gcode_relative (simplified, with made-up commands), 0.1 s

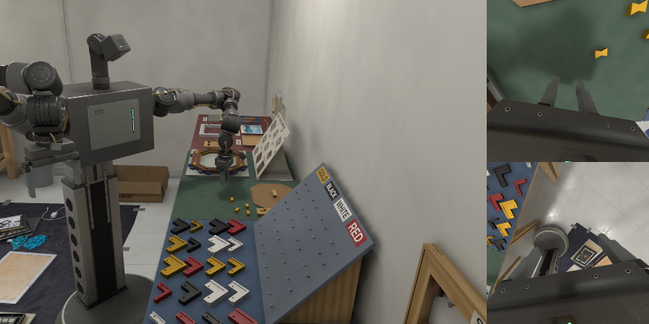R 449 -373 1172, 0 0 -100, 0 -100 0, 110. L 275 466 871, 0 0 -100, 41 -91 0, 33. Base. Camera 1445 -761 1643, -61 70 -37, 75 67 5

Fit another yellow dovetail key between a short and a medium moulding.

T2 G91 G1 X25.2 Y-13.3 Z0.0 A-0.1 B0.0 C0.2 S33.3
